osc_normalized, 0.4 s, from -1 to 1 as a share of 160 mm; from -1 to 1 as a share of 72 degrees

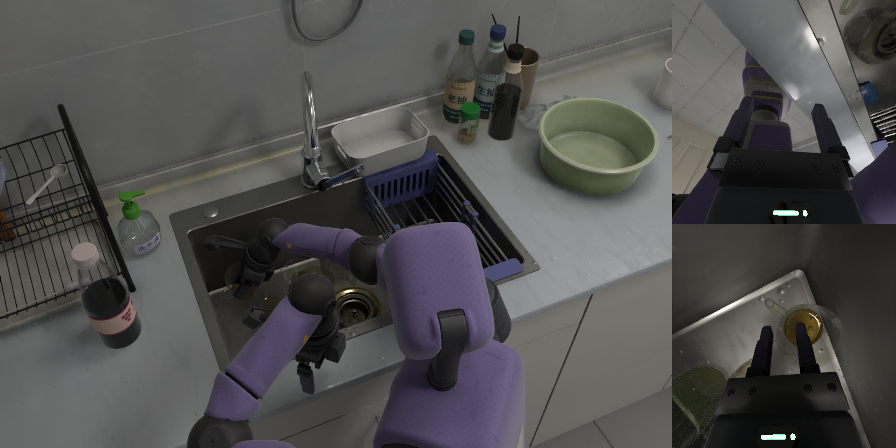R 559 -268 60, 44 21 -87, 45 -89 1, 26. L 271 -48 264, 0 0 -100, 0 -100 0, 68. Camera 5 443 1193, 28 -61 -74, -92 -39 -3

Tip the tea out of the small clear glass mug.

[0.010, 0.003, -0.040, 0.000, 0.000, 0.000, 0.23, -0.001, -0.001, -0.002, 0.000, 0.000, 0.000, -1.00]
